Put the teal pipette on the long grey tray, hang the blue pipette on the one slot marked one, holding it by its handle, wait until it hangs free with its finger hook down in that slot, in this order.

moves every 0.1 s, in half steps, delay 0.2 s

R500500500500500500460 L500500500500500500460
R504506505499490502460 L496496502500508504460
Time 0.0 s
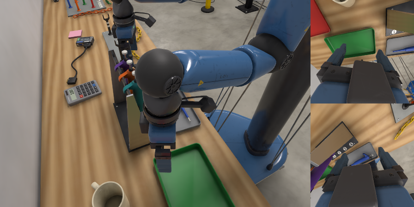C547 R471613410500600500506500600094e540563448 L499613313500600500506500600094e563578355

R508514514495476504460 L492490507499522513460
R512520519493466505500 L489486510499530518500
R514522520494464506460 L490484513499532518464
R513522517494464506469 L490482513499532518500
R514520513493464508500 L488484512498530520500
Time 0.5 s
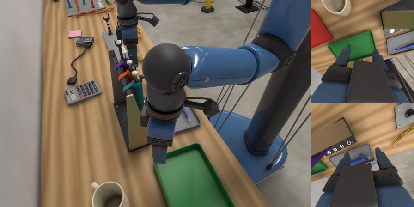C547 R472616413498600496486503599070e544566451 L497611314490600500523502597060e565578356

R514518508493466508500 L487484511498530520500
R514518508494466506500 L487484514499532518500
R514518508494464506500 L487482514499532518500
R515516506494464506500 L489480515498530520500
R515514506494464506500 L490480517498530520500
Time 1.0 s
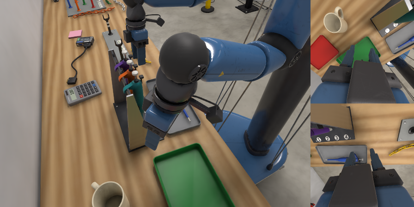C547 R476622416494599489454507588046e551571457 L493606318473596504550510586046e569579358

R516514505494464506500 L490482517498532520500
R514514504493464508500 L488482516498532520500
R514514504493466508500 L487480518499530518500
R516514505496466507500 L489480519499530518500
R516514505496464507500 L491480520498532520500
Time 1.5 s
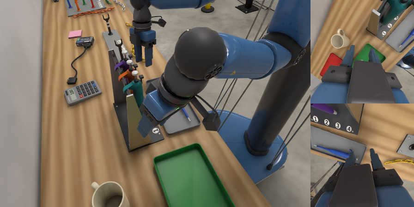C547 R480626418493598480426508567046e557574461 L490601323458590512570523567046e572579360

R516514505493464508500 L492480521498532520500
R519514504493464508500 L490478522498530520500
R519514504496466507500 L490478522498530520500
R517512503494466506500 L492478521498530520500
R517512503493464508500 L492478521498530520500
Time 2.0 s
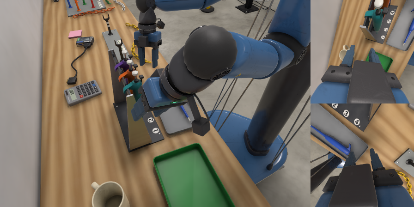C547 R485630419494596473407504537046e562576464 L487595328448582525581538544046e574580361

R519512504493464508500 L491480523498530520500
R514510504497474505500 L494484518498522515500
R506504501 L499492506499510506500
hold
hold
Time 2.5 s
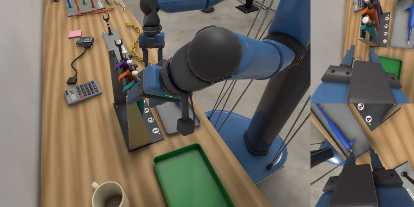C547 R489633419497595468400500509046e566577466 L485590334443574536582552522046e574580360

hold
B499499505
B496495517
B492491532
B489486546
R505498503499500502500 B487483557
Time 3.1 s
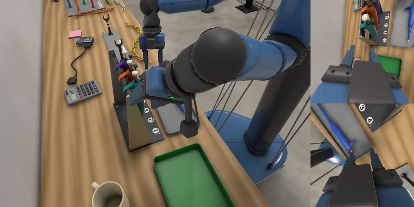C547 R489633417498595468400500507046e565577466 L488590331443574535582552524046e576579360

R503498502 B486481565
B485480568
B485480567
B487482561
B489485552
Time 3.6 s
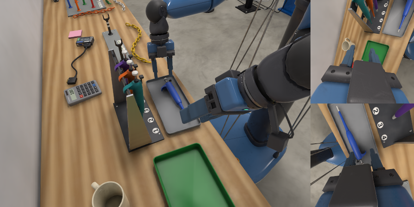C547 R500633402504594467401500485046e563577466 L518590318436574522575552541046e596579365

B491489539
B495494524
hold
hold
hold
